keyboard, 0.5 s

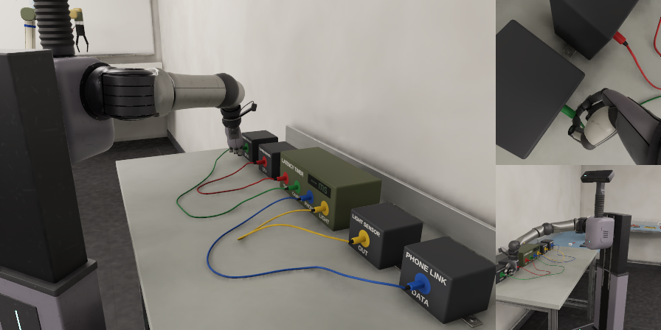R -40 432 1380, -3 71 71, 14 70 -70, 0, tips 13 33 90, 16 46 91, 6 38 53, -8 35 47. Base. Camera 1292, 0 33 94, 100 1 0

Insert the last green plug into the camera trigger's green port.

> a3 r3 s1
